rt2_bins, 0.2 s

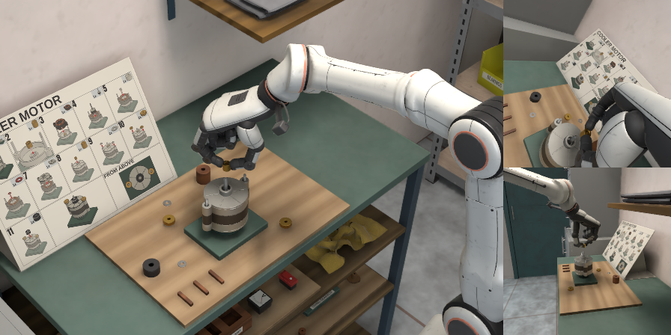R 650 -19 190, 2 1 -100, 91 42 2, 2, tips 24 50 154, 26 82 156, 9 64 89, -15 61 79, -32 59 72. Camera -165 944 1325, 46 -59 -67, -78 -63 2

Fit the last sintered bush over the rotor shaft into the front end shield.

0 128 128 128 128 128 128 255 128 128 128 128 128 128 128 128 128 128 128 128 128 128 128
